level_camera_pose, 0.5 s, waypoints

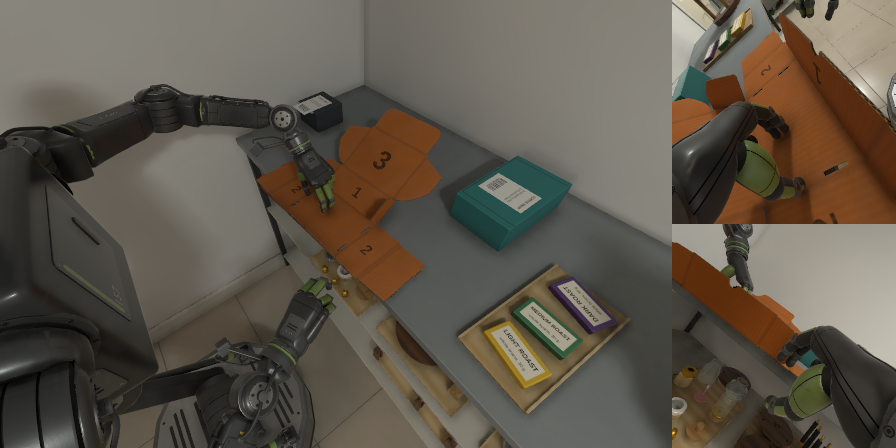R -77 601 311, 37 68 63, 33 -73 60, 48, tips 15 15 125, 24 77 125, 6 78 126, -10 40 66, -22 39 60. L -96 591 605, 0 100 3, -66 -2 75, 63, tips 15 -8 124, 24 -86 125, 6 -85 125, -10 -40 66, -21 -39 60. Base. Camera 1428, -5 75 65, 100 7 0
R481650328537568563533427560048t500500500i500500500m500500500r500500500l500500500 L476648401500600503434498575063t500500500i500500500m500500500r500500500l500500500 B500500500

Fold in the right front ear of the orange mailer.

R493650339528573562532432566047m500501500r500500499 L475651401497600504434495575064i500502500m501496501r500500499
